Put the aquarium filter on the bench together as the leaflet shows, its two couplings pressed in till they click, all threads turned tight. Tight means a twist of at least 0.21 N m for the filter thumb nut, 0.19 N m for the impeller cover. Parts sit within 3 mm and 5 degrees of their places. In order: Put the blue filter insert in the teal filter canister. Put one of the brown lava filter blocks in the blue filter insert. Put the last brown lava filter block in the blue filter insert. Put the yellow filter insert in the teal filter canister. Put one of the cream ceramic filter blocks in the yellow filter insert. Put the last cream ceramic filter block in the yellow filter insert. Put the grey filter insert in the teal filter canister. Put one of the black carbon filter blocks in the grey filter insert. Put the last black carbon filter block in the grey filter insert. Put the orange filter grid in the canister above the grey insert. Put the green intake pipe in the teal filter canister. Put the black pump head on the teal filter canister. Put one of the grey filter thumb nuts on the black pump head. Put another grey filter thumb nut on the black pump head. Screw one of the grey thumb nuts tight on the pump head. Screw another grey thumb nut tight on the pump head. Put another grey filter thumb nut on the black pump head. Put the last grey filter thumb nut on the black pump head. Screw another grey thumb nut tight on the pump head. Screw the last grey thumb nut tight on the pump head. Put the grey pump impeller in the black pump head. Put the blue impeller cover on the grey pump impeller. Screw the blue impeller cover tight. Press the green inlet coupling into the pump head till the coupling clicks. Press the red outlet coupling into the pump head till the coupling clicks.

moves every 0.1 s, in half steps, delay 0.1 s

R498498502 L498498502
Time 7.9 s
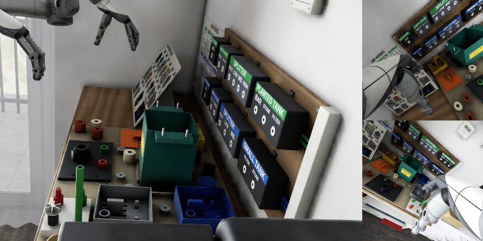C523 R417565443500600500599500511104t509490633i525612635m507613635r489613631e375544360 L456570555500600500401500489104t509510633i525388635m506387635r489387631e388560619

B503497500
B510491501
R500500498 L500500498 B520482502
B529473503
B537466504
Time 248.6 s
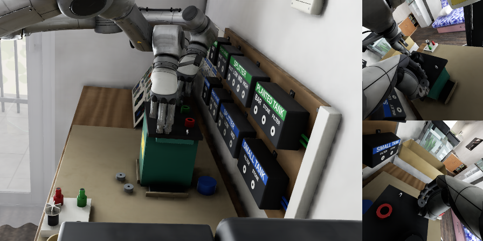C523 R506597465499600499501499400019t516534634i526570635m507568635r489546560e457512425 L515597514500600500533500594020t515468634i525432635m507432635r488453560e445550567

R500496498500496500500 L496494496500496500500
R498496498500486500500t500500499i500501499m500501499 L496494496500486500500i500499500m500499500
R498496498502458500500t500500499i500501500m500501500e495486482 L498494498500458500500t500499499i500498500m500499500
R498494498502430500500t500497500i500503500m500503500 L498494500500430500500t500500499i500497500m500497500
R496494498500408500500m500503500 L496494500500406498500i500499500e452468575
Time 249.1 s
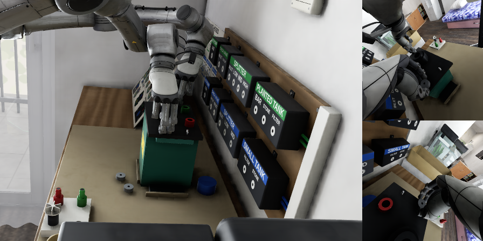C523 R506596464500600499524499403024t515531634i526572635m506571635r489546560e456510423 L515596514500600500511500599025t515471634i525430635m507431635r488453560e443549571

R496496498500398500500i500501500 L496496498500396498500
R496498496502402500500i500499500r500499503 L496498496498402498500
R498500496502410500500t500499500i500499500r500498506e495502414 L498500496498410498500i500499500m500498500r500501503
R500500496502414502500r500497507 L498500498498414498500t500501501i500498501r500501505
R498500498504416502500t500499500i500501500r500499506 L496498498498416498500r500502505
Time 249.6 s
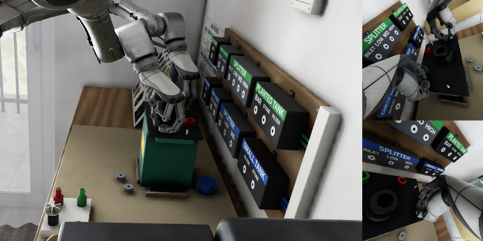C523 R506596465500600498591499458028t515529634i526573635m507573635r489544565e454506403 L515596513499600501429499570027t515472633i525429635m507427635r488454562e430536586

R498500498504414500500r500500505e493522408 L496498498498414498500r501502505e504504494
R498500498504404500500 L498500498500404498500r501502504
R498500498502396502500e485526415 L500502500502396498500i500499500r500501504
R498498494504404502500 L500498498502404498500
R498498496504416502500e487502468 L498496498502414498500r500500502
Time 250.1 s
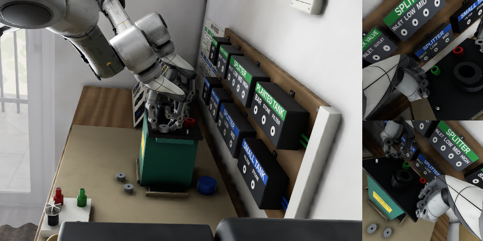C523 R506596465500600497589501545029t515528634i526574635m507573635r489544571e451510379 L515596513499600499401499489030t515473634i525427635m507427635r489457570e431533582

R498500498502424502500e488480502 L498498500502422498500
R502496500502432500500r500500501e500500502 L498498502502430500500
R502494502504438500500e521554475 L498500504502436500500
R500500500502440500500e535596461 L498498500502438500500e528488433
R498500498500430502500e543616471 L500498498502430502500
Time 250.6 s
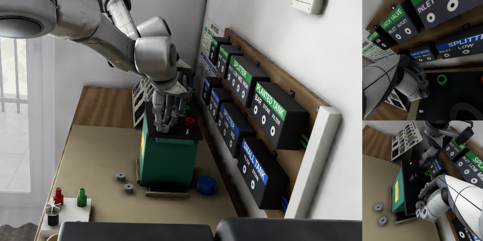C523 R506596465500600499542501591030t515528634i526574635m507573635r489544572e450513373 L515596514501600499430500429030t515473634i525426635m507427635r489457571e440531568

R496498496500416502500 L498498500502416502500e533500415
R496500500500408502500 L496500500502406502500e527482395
R496502504500408502500 L496504502502406502500m500500501e520466379
R496502502500420504500 L496500502504420500500e512474388
R496502502500454504500 L496496502502456500500
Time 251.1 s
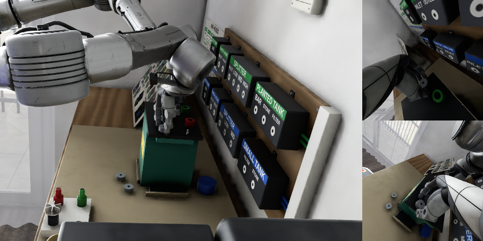C523 R506596464501600500464500593030t515528634i526574635m507573635r489544572e460537374 L515597513500600499502499400030t515473634i525426635m507427635r489457571e446525544

hold
hold
R496498502498500500500 L496498502502500500500
hold
Rt500499500i500498500m500498500 Lt501497500i500503500m500504500
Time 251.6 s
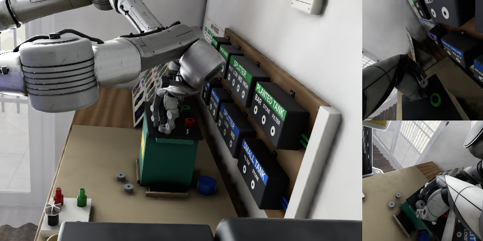C523 R506597464500600500453500588030t515527634i526574635m507573635r489544572e463540379 L515596513500600500514500401030t515473634i525426635m507427636r489457571e447523537

Ri500496500m500496500 Lt501494500i500505500m500506500
R496498500498502500500i500496500 L498498504500502500500i500505500
R496498500498504500500i500496500m500496500 Lt500498500i500501500m500502499
R498498500500514500500t500503500i499500500m501500500 L496498502500512500500t500495498i500501499m499503498r500500499
R498498500500542498500t500501500i499500500 L498500500500542500500t501489496i499503498m499505497r500500497e491486524
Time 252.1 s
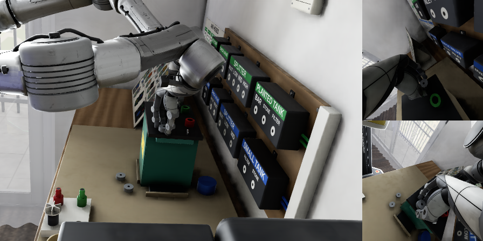C523 R506597464500600499455501589026t515526634i526569635m507569635r489544572e463540379 L515596514500600500512500401023t515469635i525430636m507430636r489457571e447523537

R498498502500568498500t500503500i500498500m500501500 L498498502500570500500t501490497
R496496502500584498500t501505500i501500500 L496496502500584500500t500492497r500500497
R498498502500590498500i500501500 L496496504498588500500t500490498i500503500m500506498r500500497e474486575
R498498502500586498500t500501500i500499500e464422491 L496496504498584500500t500489497i500504499r500500497
R496498504502578498500t500506498i499496499m500497499r500500498e470418511 L498496504498578498500t500489497r500499497
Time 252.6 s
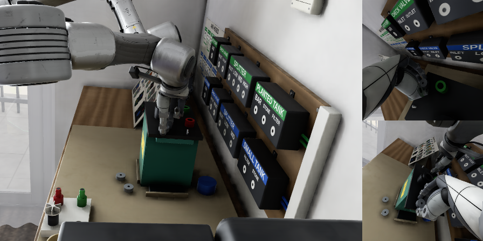C523 R506597464499600498523502597023t515530634i526570635m507570635r489544572e455529369 L515597513499600501446500416020t516467634i525431635m506430635r489456566e441518551

R494498504502572496500t501512497i499493498m500495498r500500497e480446513 L498496504498574498500t500488497i499505499m500508498r500499497
R494498502500576498500t501514496i499493498m500494498r500500497e498496502 L498496504498576500500t500488496r500499497
R496498502500584498500t501513496r500500497 L500496502498584500500t500488496r500499497
R498498502500590496500t501512497m500494498r500500497 L498498502498590500500t500487497m500507497e468520573
R498498504500600496500t500512497i498493498r500500497 L498498502498600500500t500487496i500503499r500499499
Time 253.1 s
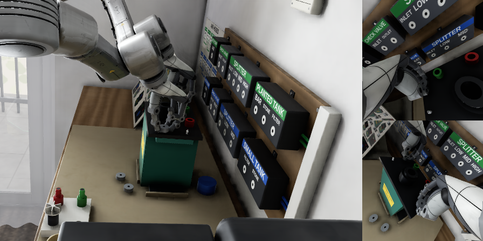C523 R506597464499600499578502562020t516533634i526568635m507569635r489544568e451519370 L515597513499600501405500468019t516468634i525433635m506431636r489455562e433519570

R498498502500604498500t501512497r500501497e528486577 L498498502498604500500t500487496r500499499e474518551
R500498502498594498500t501512497r500501497 L498496502496594500500t500487497
R500498502498584498500t501512497i499493498r500501497 L500496502496582500500t499488497
R498498500498580498500t501512497r500501497e517488587 L502496500498578500500t499488497i499504499e511554518
R498498500496582500500t501513496 L502496498498582500500t499488497e525604525
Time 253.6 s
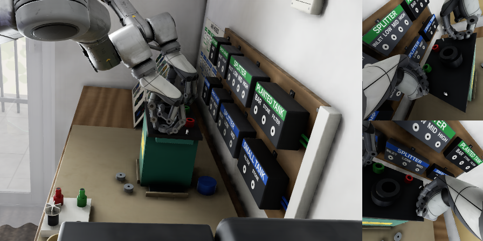C523 R506597464500600501596501471020t516532634i526567635m507569635r489545562e457516387 L514597513500600501420499559019t516467634i525432635m506431635r489454560e427522581

R500498502496586500500t501513496r500501498 L502496500498586500500t499487496e540634511
R500498500498594500500t500512496 L502498502498594502500t499486496i500503499
R500496498498604498500t500512496 L500498500498604502500t499486496
R498498496496604500500t501513497m499494498e505508598 L496498496500604502500t499488496i499507498m501505498
R494498498496596502500t501514497i499496499e489488606 L494498494500598502500t498488497i499508498m501504499
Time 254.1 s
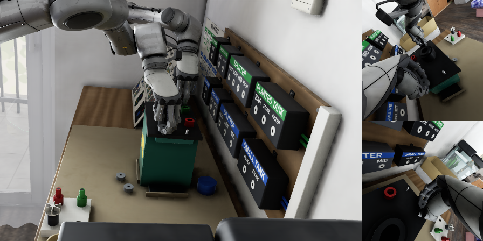C523 R506597464500600500538500408019t515532634i526565634m507569635r489546560e460515410 L515597514501600501494500600019t516466634i526429635m506433635r489454560e437547580

R492496500498564500500t501513497m499493498e486488578 L490496494500566504500t498488496i499510497
R494496500498526498500t500512497e495500538 L490496496500528504500t498489497i499511497m501501500
Rt500511497m500491497 Lt498488497
Rt500512496m500490496 Lt498488497
Rt500511497m499491496 Lt498489497i499508498
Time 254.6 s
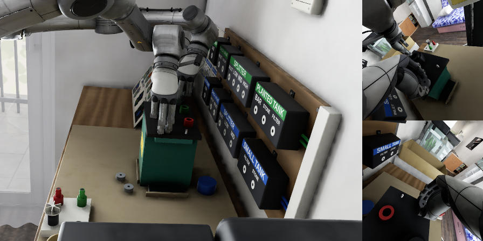C523 R506597464500600499501499400019t516533634i526565635m507571636r489546560e457512425 L515597514501600500533500594018t516466634i526430635m507435635r489454560e445550567

Rt500505499i500499500m499496499 Lt499495499i499504499m500501500
R494496498t500499500i500501500m499500500e498500510 L492498498t500500499i500499500m499500500
R494496500500496500500m500501500e494494514 L492498498500498500500t500501500m500499500
R494496500500494500500i500501500m500501500e494494514 L492496498500494500500
R496496498500472500500t500499500m500501500e494490496 L494496498500472500500t500499500i500499500m501499500
R496494498500442502500t500498500i499501500m500502500 L496494498500442500500t500500499i500497500m500498500
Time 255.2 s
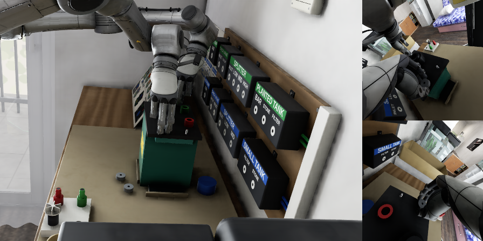C523 R506597464500600499503499400022t515531634i526567635m507572636r489546560e455510426 L515596514501600500531500595022t515469634i526429635m507433635r489454560e445550567

R496494498500416502500t499497500i499503500m500503500 L496494500500416500500t500501499i500497500m500497499
R498496498502396500500m500502500e501490414 L496494500500398500500t500502499i500499500
R496496500502394500500 L496496498498396500500m500498500
R496498498502402500500i501502500r500498504 L496498494498402498500t500500501
R498500498502406500500i501502500r500499506 L498500496498408498500m500498501r500501502
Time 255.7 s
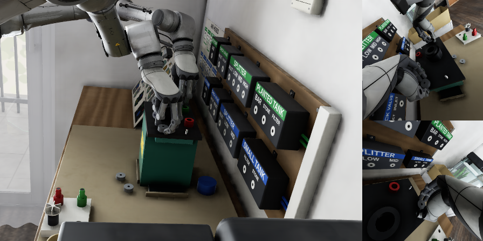C523 R506596465500600498572499431028t515528634i525570635m507575636r489546560e454505410 L514596514499600502455498589027t515471633i526427635m507430634r489454560e433543585

R498500498502408500500i500502500m500499499r500499507e493516406 L498500498498410498500t500500501m500497500r500501506
R498500500502408500500i500502500r500499506 L498498498498410498500m500498500r500501506e502504498
R496500500504408502500 L498498498498408496500r500501505
R496502498504408502500r500499503e491530416 L498504498500410496500r500501504
R498502496504434498500 L500502498500436498500t500501500r500501504
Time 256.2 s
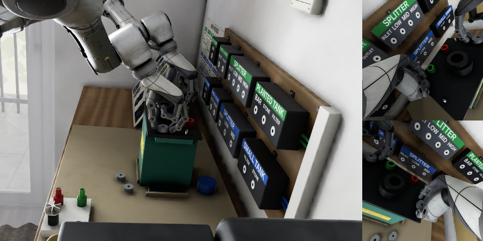C523 R506596465499600498600501510029t515528634i526573635m507574635r489544569e452509385 L514596514499600500403499524028t515472634i526427635m507427635r489455567e430538586

R498500498502472498500 L500498496502472498500
R496498502
L496500504500500500500r500500501
hold
hold
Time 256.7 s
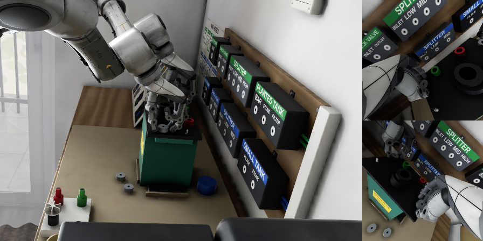C523 R505597465500600499592501538030t515528634i526573635m507574635r489543571e450511378 L515596514500600500400500495029t515473634i526427635m507427635r489456571e432537583

hold
R498498498
L500500500
R496498498
hold
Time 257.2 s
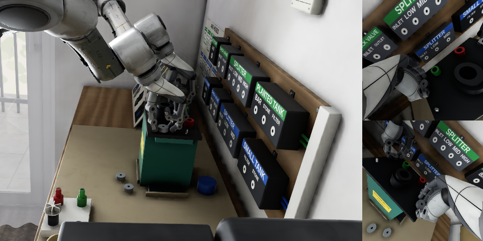C523 R506597464500600499592500538030t515528634i526573635m507574635r489543571e450511378 L515597514500600500400500495029t515473634i526427635m507427635r489456571e432538583

hold
L498498500500502500500t500498499
R500498502502502500500t501504500i500497500m500497500 Lt501495500i500504500m500503500
R500498502502504500500t501507500i500493500m500493500 L496498500500502500500t500499500m500504500
R498498500500508500500t500501500m500496500 L498496500500508500500i500505500m500504500
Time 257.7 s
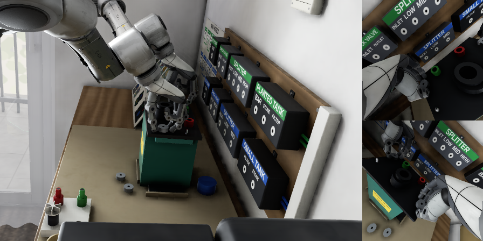C523 R506597464500600500593500538028t515528634i526573635m507573635r489543571e450511378 L515597514500600500400500496028t515472634i526428635m507428635r489456571e432538583

R498498500500534500500t500499500m500496500 L498498500500534500500i500505500m500504500
R498500500500560500500t500502499i500501500m500499500e512488552 L498498502500560500500i500505500m500504500
R498500502498574500500t501515497i499496499m500495498r500500499 L498498504500574500500t500499500i500501500m500499500
R498498502498580498500t503525492i498490496m499490495r500500497 L496498502498580500500t501487497i499504498m499503498r500500499
R498496500498582498500t503531489i497485495m499486494e513484588 L496498500498580500500t502476493i498511496m499509496r500500497
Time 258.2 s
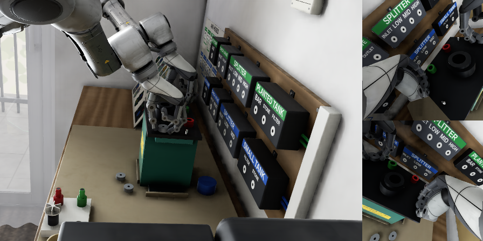C523 R506597464499600500600501499021t515530634i526568635m507568635r489543571e452509386 L515597514500600501406499535023t515472634i526433636m507433635r489456571e429539587

R498496500498580500500t503530489r500500497 L498496500498580500500t503470489i497515494m499514494
R500496502498580500500t503530488r500500497 L500496500498580500500t503472489r500500497
R500496502498576500500t503530488r500500497e509500584 L500496500498576500500t502472489i498515494m500514494r500500497
R498496502498548500500t503530488r500501497 L500496498498550500500t502472490r500500497
R498496500498518500500t503530489r500501497 Lt502473490i498516495r500500497
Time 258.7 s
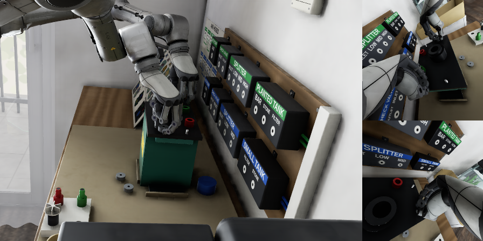C523 R505597464500600501573501432018t516532634i526567635m506566634r489543565e454506407 L514597514500600500454500589018t516467633i525433635m505433634r489456567e432544586

Rt502529489r500501497 Lt502472489r500499497
Rt502529489 Lt502472489i497517494r500499497
Rt502529489r500501498 L496496498502508500500t502472489r500499497
Rt502529489 L496496498502538500500t502472489r500499498
Rt502530489r500502499 L496496498500564500500t501472489
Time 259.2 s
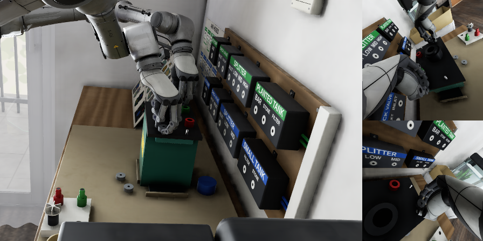C523 R505597464499600500569500427018t516532634i526567635m506566634r489545561e454506410 L515597514500600500463500593018t516468634i525433636m505433634r489455562e433546584

Rt502530489 L494496496500550500500t501473490r500499499
R498496500500504498500t502530489 Lt501473490i498519493m501509496
Rt502530488m500489495 L492496498t501472490
Rt502530488 Lt501472489
R500498500500508500500t502530488 Lt500472490
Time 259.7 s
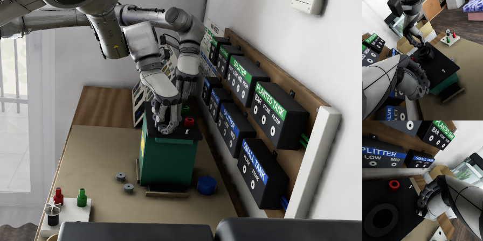C523 R505597464500600500568500427018t516532634i526567635m507566634r489547560e454506410 L515597514501600500492500600017t516467634i525432636m506437634r489454560e438550579

R500498500500538500500t502530488 Lt500472489
R498496502500566500500t502530488 Lt500472489
R498496502500550500500t502530488 Lt500472489
R498498500500520500500t501526491i498489496 Lt500472490
Rt501527490i498488495m499485494 L492496498500504500500t500473490
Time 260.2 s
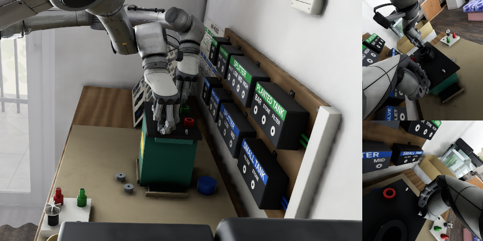C523 R506597464500600500542500409018t516533634i525566635m507569635r489547560e455508417 L515597514500600500492500600017t516467633i526431636m507437634r489454560e438550578

Rt501528489i498487495 Lt500473490
Rt501528489 Lt500472490
R496498498500508500500t501528489i498488496 Lt500473490
R496498498500538498500t501528489 Lt499473490
R496498498500564498500t501528489 Lt499473490
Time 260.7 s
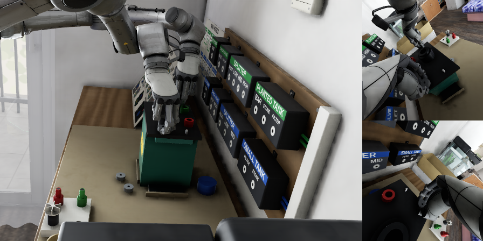C523 R506597464500600500539500408018t516533634i526565635m508569635r489547560e455508418 L515597514500600500493500600017t516467634i526432636m507437634r489454560e438550579

R496498498500548500500t501529489i497490496m498484493e507520538 Lt499472490
R496498498t501528489m498482492 Lt499473490
R496498498500504500500t501528489 Lt499473490
R494498496t501528489 Lt499473489
Rt501528489 Lt499473489m499508496
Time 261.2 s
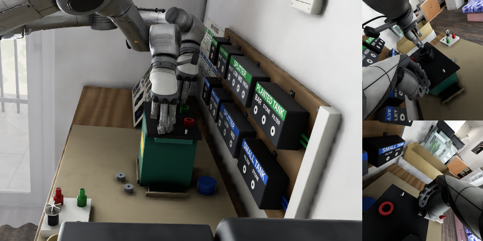C523 R506597464500600500509500400018t516533634i526564634m507570635r489547560e456510424 L515597514500600500493500600017t516467634i526432636m507437634r489454560e438550579

Rt501528489 Lt499473489
Rt500522493i498493498m499487495 Lt499479493i498515495m500506497
Rt500508498i499498499m500495498 Lt499493498i499505498m501502499
Rt500499500i500501500m501500500 Lt500501500i499500500m501500500
Rm500501500 Li500499500m500499500
Ri500501500 Lt500501500
R496498498t500500499m499501500 Li501500500m500499500
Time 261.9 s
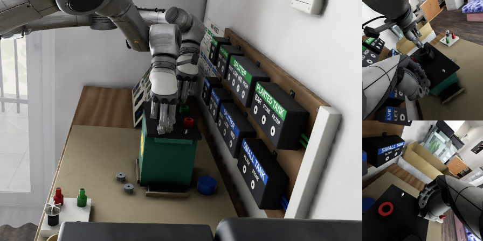C523 R506597464500600500508500400022t515530634i527566635m508571636r489547560e456510424 L515597514500600500494500600021t515469634i525429636m506435634r489454560e438550578

Rt500498500i500503500m500503500 Lt500502500i500498500m500497500
Rt499494500i500509500m500506500r500499503 Lt499506500i500493500m501491500r500501503
Rt499491500i499514500m500508500r500497506 Lt499508500i500493499m501486500r500502506
R498498498500500500500i498512500r500497507 Lt499505500m501485500r500503507
Rt499496500i499506500r500498506 Li500499500m500487502r500501506
Ri500501500r500500505 Lm500490502r500500505
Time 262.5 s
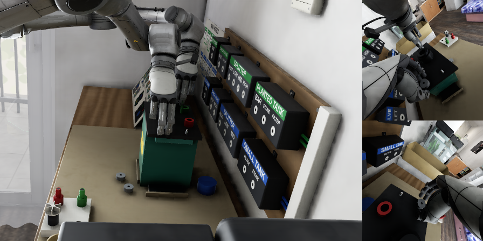C523 R505596464500600500508500400042t514522634i526580635m507580636r489544566e456510424 L514596514501600500494500600037t514477634i526422635m507425633r489456566e438550579

Lt500499500m500492502
R498498496 Lr500500502
R498492496500498500500 L498498498502498500500m499493503
R496462496500486500500 L488474508502490502500e490478510
R492436496500470502500 L473448521504478502500
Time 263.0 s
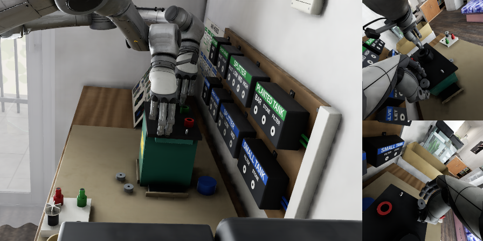C523 R505596464500600500508500400044t514521634i526581635m507581636r489544571e456510424 L514596514501600499494501600038t514476634i526422636m507421635r489456571e438550579

R484442495498454502500 L449444542506462500500m500502500
R478464495498442502500 L428456562504450500500m500506499
R480484497498436502500 L422464572504444500500m500506499
R484498496498434502500 L426466572504442502500e402454569
R484504494498434502500 L428468570504442504500e400454557
